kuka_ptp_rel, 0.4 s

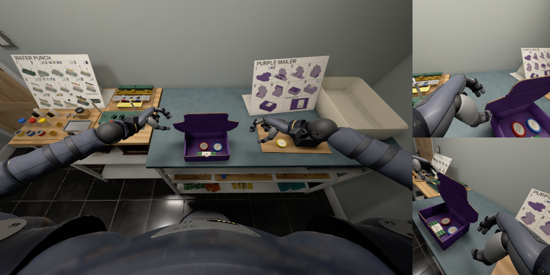R joints 27 73 -48 118 80 -29 14, 458 -217 1044, -3 44 -90, 91 39 16, 41, tips 15 19 124, 24 74 125, 6 75 126, -10 40 66, -22 39 60. L joints 34 67 -58 118 31 -22 85, 512 169 1067, 17 -68 -71, -98 -5 -19, 40, tips 15 -19 124, 23 -75 126, 6 -75 125, -10 -41 66, -21 -39 59. Torso joints 849. Base. Head 0 57. Camera 120 0 1547, 54 0 -84, 0 -100 0

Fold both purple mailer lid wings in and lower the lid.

R: PTP_REL {A1 10.71, A2 -1.82, A3 -12.94, A4 -1.12, A5 -19.96, A6 5.94, A7 29.72}
R: GRIP(41.2)
L: GRIP(40.2)
